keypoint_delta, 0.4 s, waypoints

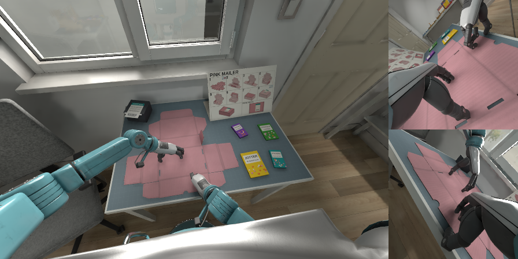R 18 655 173, -2 100 9, -48 -9 87, 27, tips 16 18 107, 16 76 108, 6 43 74. L -113 636 305, 0 100 2, -97 1 -24, 84, tips 15 2 124, 21 -96 125, 4 -96 125. Base. Camera 653, 0 80 60, 100 0 0

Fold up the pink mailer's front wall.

R500501508498499506502499498t501500500i500500500m500500500 L502513498484495492493505494t500500500i500500500m499492501 B500500500
